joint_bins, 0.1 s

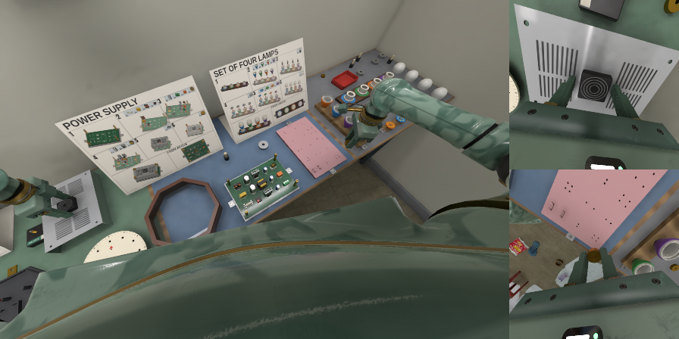R joints 30 66 -40 97 97 -98 -18, 400 -437 111, 0 0 -100, 94 -34 0, 24. L joints 36 67 -53 63 102 -78 -56, 385 592 52, 0 0 -100, 93 37 0, 66. Torso joints 424. Base. Camera 101 -13 629, 44 -9 -89, -21 -98 0

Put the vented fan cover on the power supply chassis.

128 128 128 128 128 128 128 30 128 128 128 127 128 128 126 87 128 128 128 128
